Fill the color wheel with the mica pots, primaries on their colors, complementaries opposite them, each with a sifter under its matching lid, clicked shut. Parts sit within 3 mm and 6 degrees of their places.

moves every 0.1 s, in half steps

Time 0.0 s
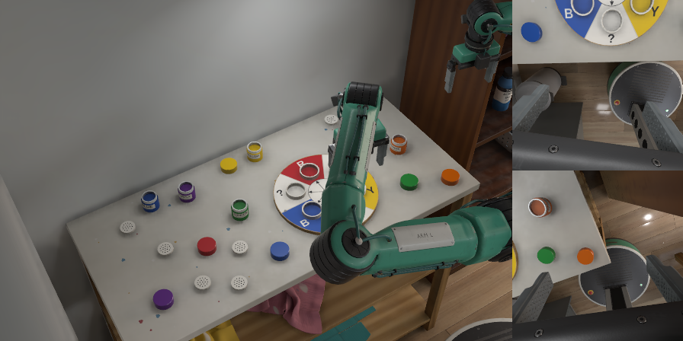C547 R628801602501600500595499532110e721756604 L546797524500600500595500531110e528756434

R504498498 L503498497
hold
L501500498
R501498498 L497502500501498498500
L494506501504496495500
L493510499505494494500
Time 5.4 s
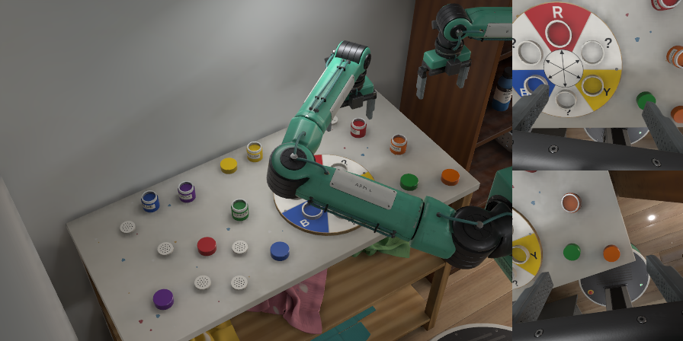C547 R605801596501600500594500534110e701756600 L545813582501600499594500533110e506770500

B505562507
B505566508
B506566508
B506566508
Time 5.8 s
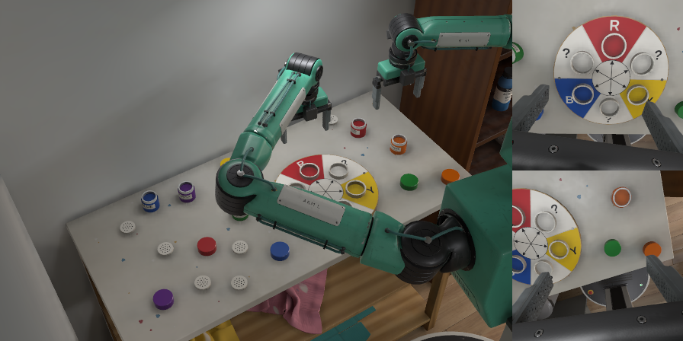C547 R574801587501600500593499536110e671756593 L515813572501600499594499535110e478770490

B505563507
B504558507
B504551506
B504543505
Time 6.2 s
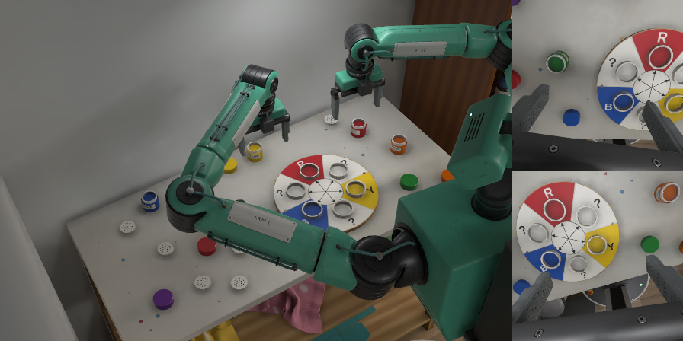C547 R548801579501600500593499538110e644756587 L489814563501600499593499537110e454770479

B503534504
B502523503
B501512501
hold
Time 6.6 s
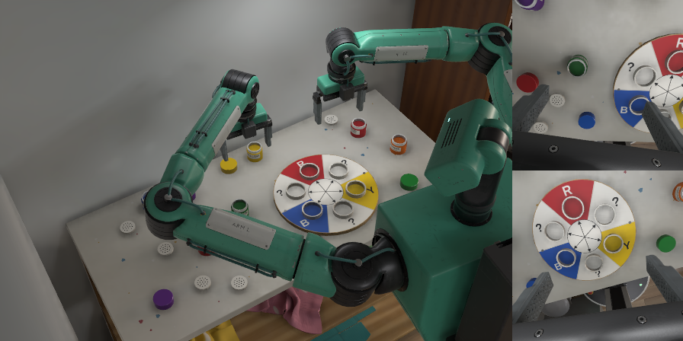C547 R539801576501600500592499538110e633756584 L480814560501600499593499537110e443770475

hold
hold
hold
R500502500500500500460 L494500498500500500460
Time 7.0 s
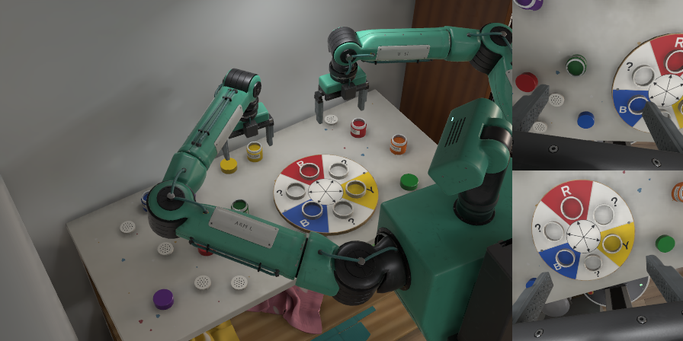C547 R540801577501600500592499538110e633756584 L481813560501600499593500537107e443770475

R511514522500500500460 L477506497500500500460
R523528547500500500466 L454514499500500500472
R533542571 L428524500
R537552584 L410530499
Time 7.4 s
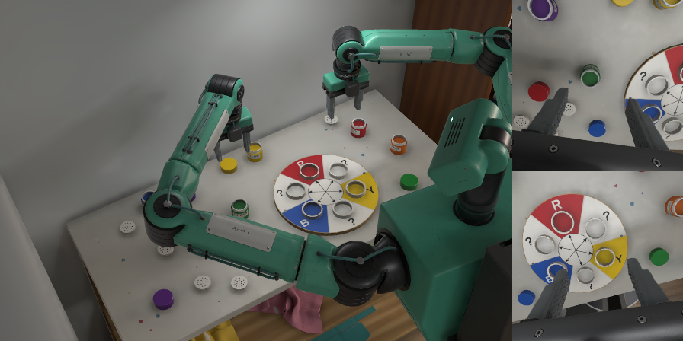C547 R544807586501600499592499539068e637760586 L471817560501600499593499537068e441773472

R537556590502500501500 L402534497502500501500e491520477
R537558587 L400532496e494512482
R538562586 L401534494
R536566582 L404532497
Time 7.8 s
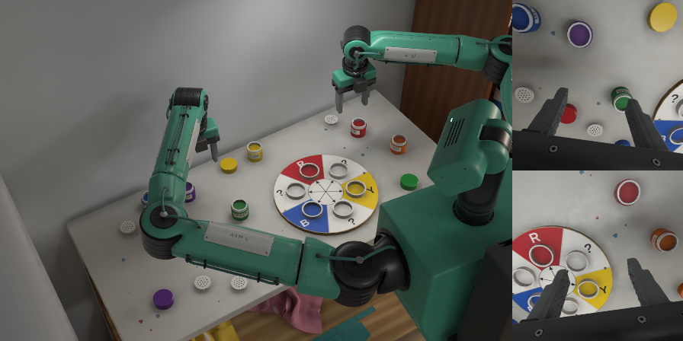C547 R552820605501600500592500539068e644769589 L449824560501600500593499537068e440777467

R532572578 L404536497
R531580572 L404542497
R529588565e505544507 L409550498e503516513
R526588557502500501500 L414554497
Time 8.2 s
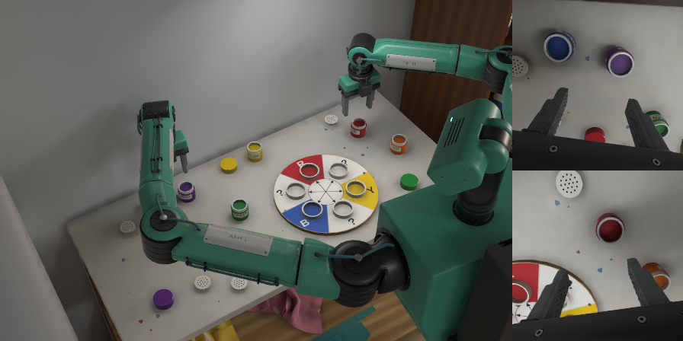C547 R559840623501600499592500539068e647778591 L426836560501600500593499537068e439781467

R520578545 L419560498
R516562534 L424566498
R509532518 L439556499
R505510504 L456544497502500504500
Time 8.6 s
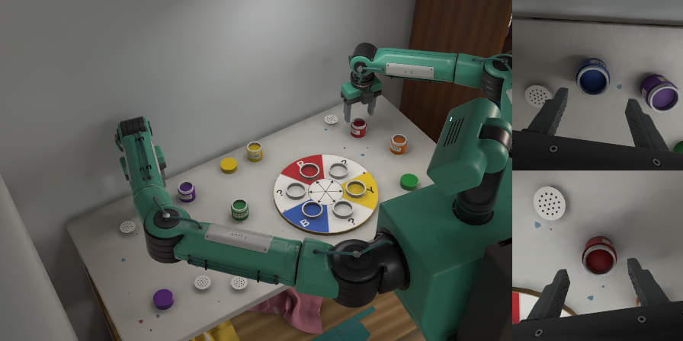C547 R561851629500600500592500539068e647785591 L410849561501600500593499537068e440786471

L478522498
hold
hold
R503498500
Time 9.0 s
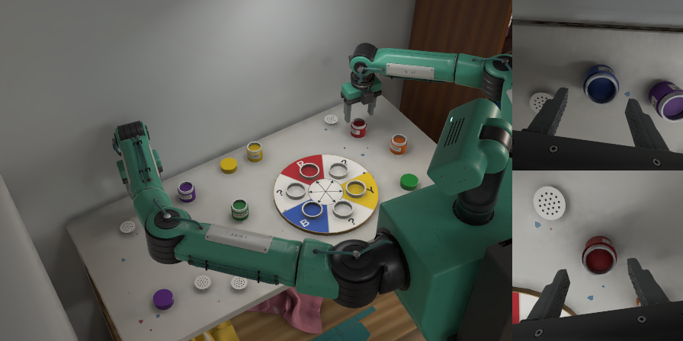C547 R561851629500600500592500539068e647785591 L408851560500600500593500537068e440788472

hold
hold
R503496497
R505496497
hold
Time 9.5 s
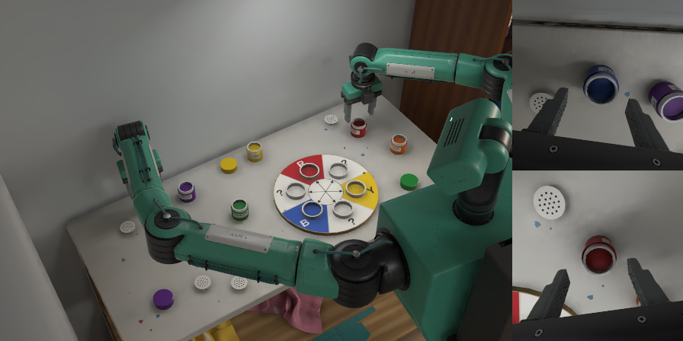C547 R561851629500600500592500539068e647785591 L408851560500600500593500537068e440788472

hold
hold
L503524503
L505550507
L505556504e506520521
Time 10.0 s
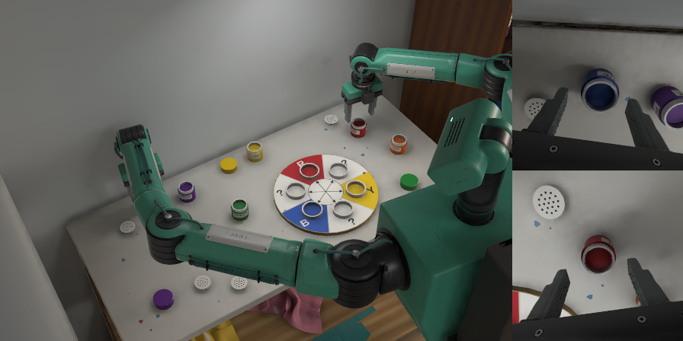C547 R561851628500600500592500539068e647785591 L408856561500600500593500537068e441790473

L504540501
L504520498
hold
hold
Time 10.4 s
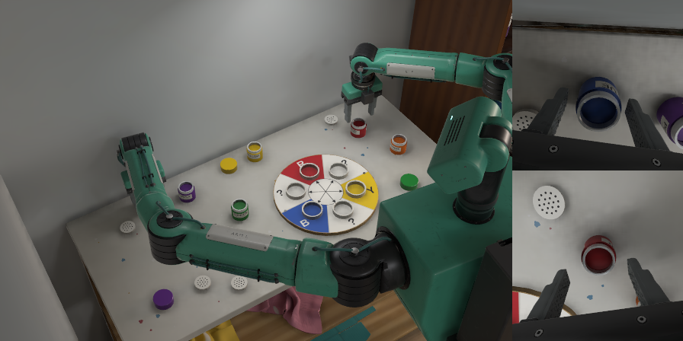C547 R561851628500600500592500539068e647785591 L409862562500600500593500537068e441792474

L503496497500498500469
hold
L501498498500500500500
L503498500
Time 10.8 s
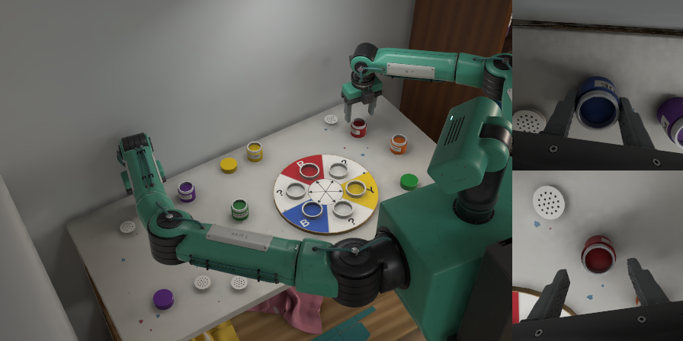C547 R561851629500600500592500539068e647785591 L409862561500600500593500537047e441792474

L504492498
L504464498
L510434498
L539420496
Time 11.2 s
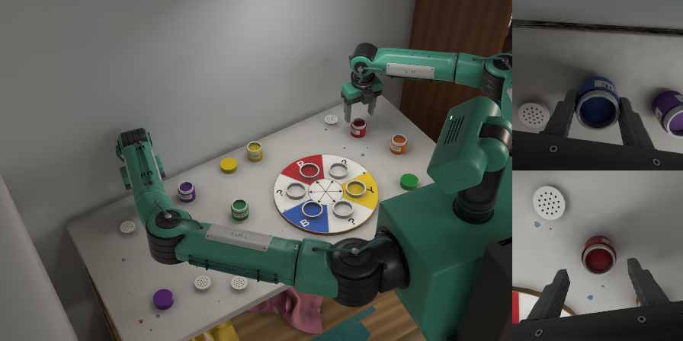C547 R561851629500600500592500539068e647785591 L409856561500600500593500537047e440789473

L570426493e495468478
L593448491
L609472491
L614488490
